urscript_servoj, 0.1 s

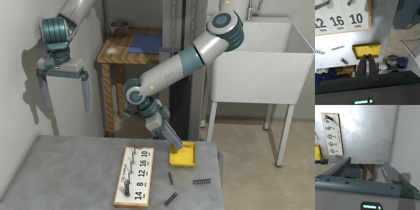R joints 36 28 -26 95 41 -115 28, 612 -297 207, 0 0 -100, 0 -100 0, 128. L joints 62 -2 -108 57 67 -95 -10, 558 69 55, -10 55 -83, -99 -17 0, 9. Torso joints 931. Camera 1462 170 816, -82 -16 -55, -19 98 0
servoj([0.6212, 0.4842, -0.4552, 1.6617, 0.7149, -2.0026, 0.4926]) # right
rq_move(0) # right
servoj([1.0857, -0.0435, -1.8921, 1.0029, 1.1664, -1.6615, -0.1742]) # left
rq_move(236) # left
set_torso([0.931])

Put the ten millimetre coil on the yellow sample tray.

servoj([1.0525, -0.0690, -1.9057, 0.9209, 1.1513, -1.6212, -0.2086]) # left
rq_move(241) # left
